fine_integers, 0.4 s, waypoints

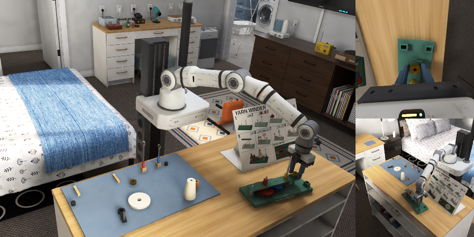R 778 200 940, 0 0 -100, 100 0 0, 34. Base. Camera 1436 -959 1811, -71 52 -47, 56 83 8
77763,20015,94030,22232,22157,27,3403,0,0,0

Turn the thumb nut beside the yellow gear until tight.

77803,20006,95099,22214,22111,41,3614,-11,2,-4
